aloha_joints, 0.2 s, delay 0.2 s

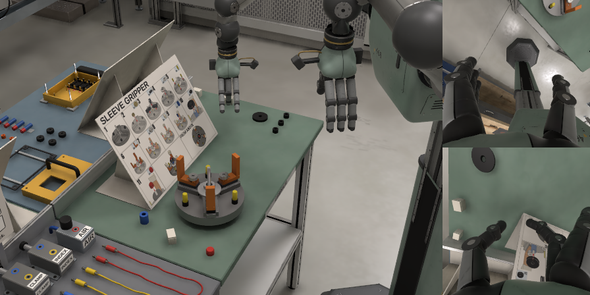R joints 101 72 -121 103 -69 -1 35, 449 -449 133, 0 1 -100, 10 100 1, 34, tips 0 -27 145, 23 103 129, 0 25 147, -23 103 129. L joints 134 38 -87 140 -80 45 -73, 311 129 439, 0 0 -100, 0 -100 0, 126, tips 0 76 145, 23 -74 147, 0 -74 147, -23 -74 147. Torso joints 872. Base. Camera 697 1176 1119, -11 -80 -59, -99 14 -1
[2.331, 0.670, -1.521, 2.446, -1.403, 0.777, -1.280, 1.00, 0.000, 0.076, 0.145, 0.023, -0.074, 0.147, 0.000, -0.074, 0.147, -0.023, -0.074, 0.147, 1.760, 1.250, -2.112, 1.792, -1.200, -0.010, 0.618, 0.27, 0.000, -0.027, 0.145, 0.023, 0.103, 0.129, 0.000, 0.025, 0.147, -0.023, 0.103, 0.129, 0.872, 0.000, 0.000, 0.000]

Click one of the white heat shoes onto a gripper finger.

[2.330, 0.670, -1.523, 2.446, -1.403, 0.775, -1.282, 1.00, 0.000, 0.076, 0.145, 0.023, -0.074, 0.147, 0.000, -0.074, 0.147, -0.023, -0.074, 0.147, 1.728, 1.355, -2.166, 1.554, -1.132, 0.053, 0.476, 0.27, 0.000, -0.027, 0.145, 0.023, 0.102, 0.129, 0.000, 0.025, 0.147, -0.023, 0.102, 0.129, 0.873, 0.000, 0.000, 0.000]
